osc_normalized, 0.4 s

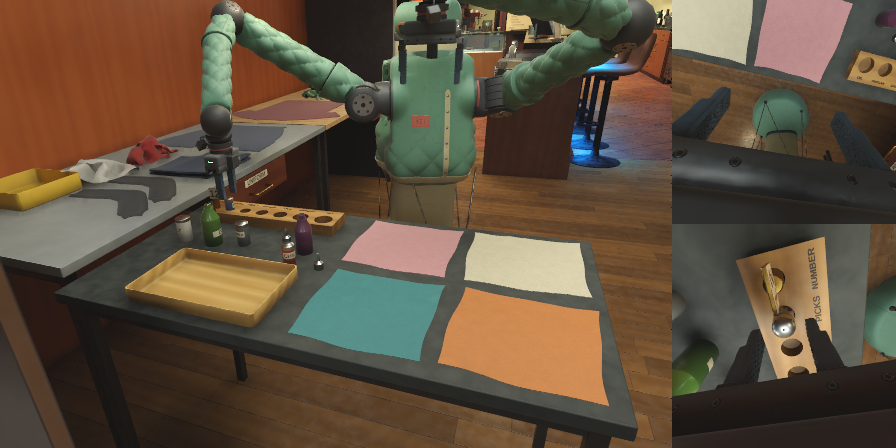R 536 -641 89, 0 0 -100, -96 28 0, 46. L 678 -79 404, 0 0 -100, -29 -96 0, 110. Base. Camera 1753 -198 525, -91 -9 -41, -8 100 -5

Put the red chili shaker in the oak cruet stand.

[0.002, 0.003, 0.124, 0.000, 0.000, 0.000, 0.17, 0.000, 0.000, 0.000, 0.000, 0.000, 0.000, -1.00, 0.000, 0.000, 0.000]
